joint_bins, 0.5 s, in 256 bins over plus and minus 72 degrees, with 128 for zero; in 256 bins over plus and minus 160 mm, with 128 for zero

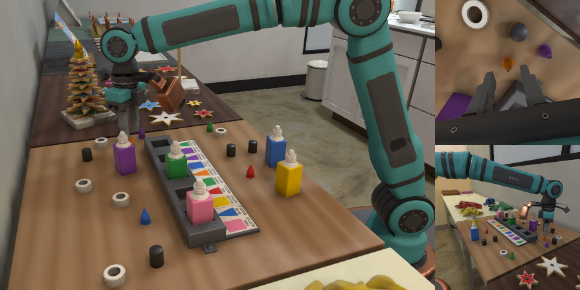R joints 7 18 86 0 76 -157, 832 -95 53, 0 0 -100, -50 -86 0, 35. Base. Camera 717 821 454, -11 -89 -44, -99 12 2

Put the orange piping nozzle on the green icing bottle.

128 129 132 128 123 128 82 128 128 128
